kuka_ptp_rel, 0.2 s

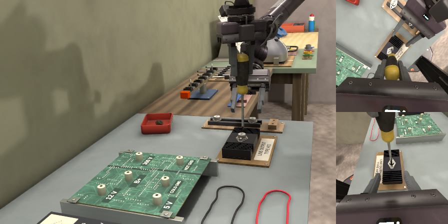R joints 74 69 -111 106 -21 25 -136, 428 -157 89, 11 78 -61, 99 -14 0, 60. L joints 109 -5 -110 84 -70 21 113, 437 -92 207, 0 0 -100, -92 -39 0, 29. Torso joints 730. Base. Camera 421 832 397, 21 -93 -30, -98 -20 -8

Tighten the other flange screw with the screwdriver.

L: PTP_REL {A1 -0.89, A2 0.01, A3 0.01, A4 -0.16, A5 -0.07, A6 -0.77, A7 10.14}
L: GRIP(0.3)
